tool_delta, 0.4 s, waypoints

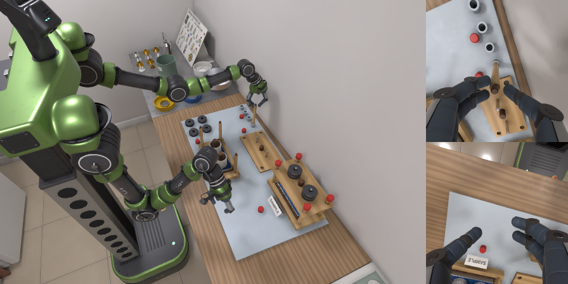R -2 894 446, 0 100 0, -66 0 75, 43, tips 0 -31 145, 12 30 147, -12 30 147. L 201 904 1039, 0 100 0, 100 0 -9, 18, tips 0 18 145, 12 -17 147, -12 -18 146. Base. Camera 1085, -3 76 65, 100 4 0

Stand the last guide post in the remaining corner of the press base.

R500500499t500500500i500500500m500500500 L501500523499500500499t500500500i500500500m500501500 B500501500
